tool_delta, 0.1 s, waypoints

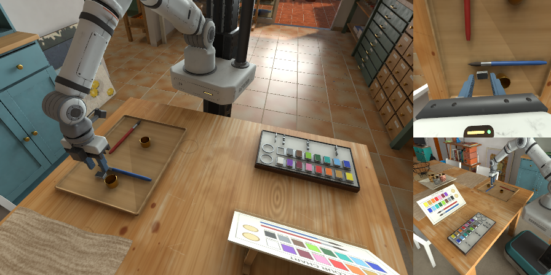R -333 525 406, 0 100 0, 97 0 -23, 36. Camera 574, 1 70 72, 100 -1 0

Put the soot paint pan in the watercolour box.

R500501518500500499500
